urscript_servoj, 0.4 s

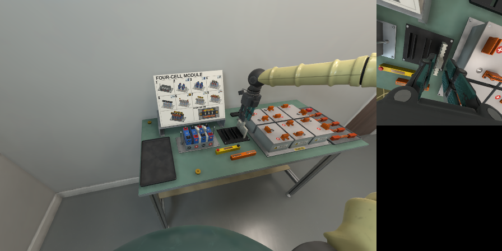R joints 137 55 31 101 -67 -69 24, 724 -447 139, 0 0 -100, 7 -100 0, 26. Torso joints 620. Base. Camera 134 -14 628, 75 -12 -65, -16 -99 0
servoj([2.3892, 0.9519, 0.5399, 1.7599, -1.1695, -1.2090, 0.4252])
rq_move(196)
set_torso([0.620])
set_base([0.000, 0.000, 0.0000])

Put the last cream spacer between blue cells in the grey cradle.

servoj([2.3722, 0.9510, 0.5239, 1.7666, -1.1831, -1.1795, 0.4386])
set_base([0.000, 0.000, 0.0003])
